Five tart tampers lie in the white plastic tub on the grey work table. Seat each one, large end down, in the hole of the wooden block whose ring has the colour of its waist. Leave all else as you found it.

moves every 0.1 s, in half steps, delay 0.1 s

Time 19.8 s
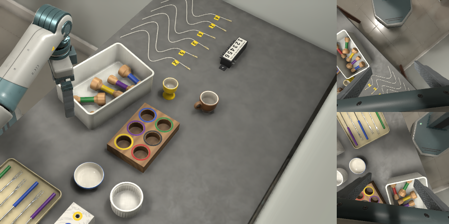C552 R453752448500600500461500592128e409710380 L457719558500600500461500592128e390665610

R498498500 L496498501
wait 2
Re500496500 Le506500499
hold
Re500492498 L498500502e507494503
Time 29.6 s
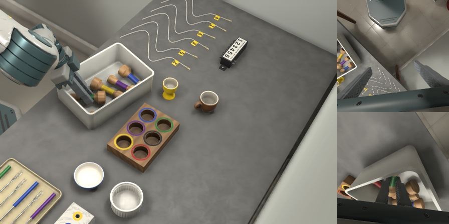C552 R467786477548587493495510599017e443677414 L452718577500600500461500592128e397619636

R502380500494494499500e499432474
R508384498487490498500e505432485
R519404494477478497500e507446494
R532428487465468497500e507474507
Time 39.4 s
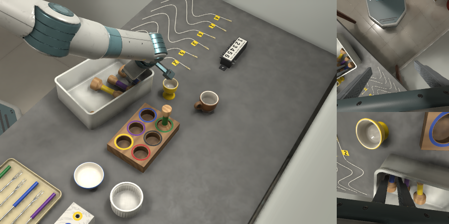C552 R499789502481590538432516428025e454678436 L452718577500600500461500592128e397619636

R492520512e503516524
hold
R496502503
hold
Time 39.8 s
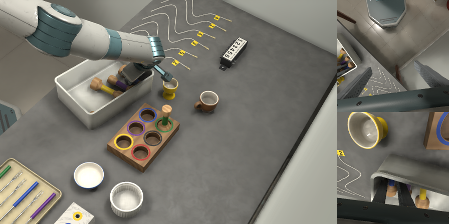C552 R498792503481590538432516428025e454679438 L451718577500600500461500592128e397619636

R496498501500500500475
hold
hold
hold
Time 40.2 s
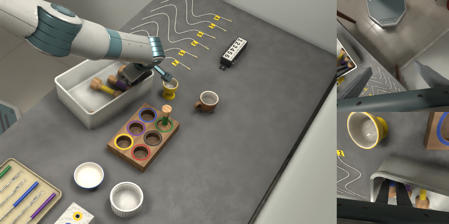C552 R498792503481590538432516428017e454680438 L451718577500600500461500592128e397619636

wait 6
R496482501
R496460501
R496424501
R496394499e504432469
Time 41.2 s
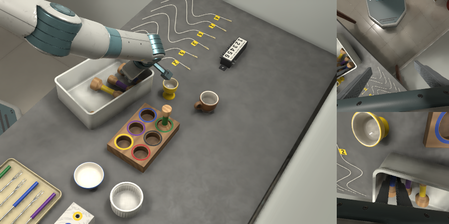C552 R498786503481590538432516428017e454676435 L452718577500600500461500592128e397619636

R497372496499496494500e502416461
R500370490500492488500e494416452
R504384479499482476500e484424444
R508408468500474461500e475434436
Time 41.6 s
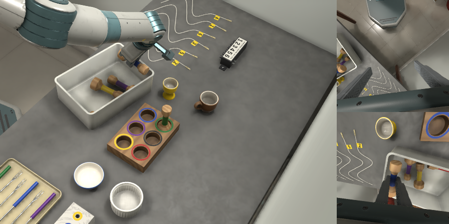C552 R498767502485591537435519426017e454664428 L451718577500600500461500592128e397619636

R514438456499464447500
R516464450501458436500
R520482447502454430500
R519492445502454428500
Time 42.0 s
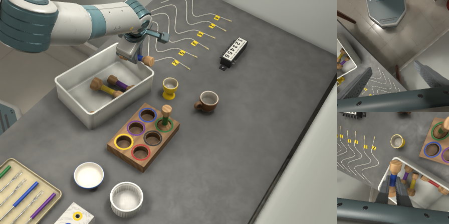C552 R501757494507593536462536415017e448653415 L451718577500600500461500592128e398619636

R520494447502454428500
R518496447502454428500
R518496449502454428500
R516496450500454431500
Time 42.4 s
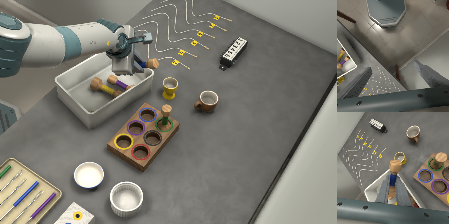C552 R506757484535583543506544410017e437655401 L451718577500600500461500592128e397619636

R512496459500462441500
R508498470501472455500
R508498478501480465500
R506498480500482469500
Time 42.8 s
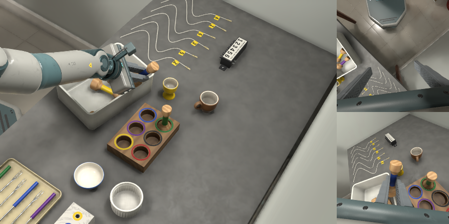C552 R509757477552567554541536416017e425662390 L451718577500600500461500592128e397619636

R506500480500482471500
R504504481501482473500
R504508481501484477500
R503510483500486478500
